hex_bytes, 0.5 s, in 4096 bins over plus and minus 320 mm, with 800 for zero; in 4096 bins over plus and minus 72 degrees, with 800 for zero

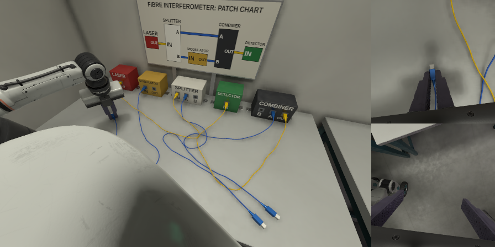R 534 221 -315, 0 100 0, 71 0 -71, 128. L -316 436 485, -17 95 26, 84 1 54, 11. Base. Head 45 45. Camera 454, 0 71 71, 100 0 0

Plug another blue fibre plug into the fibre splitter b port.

8008008008008008000007C39126E07BA8018C1FF3800800800800800
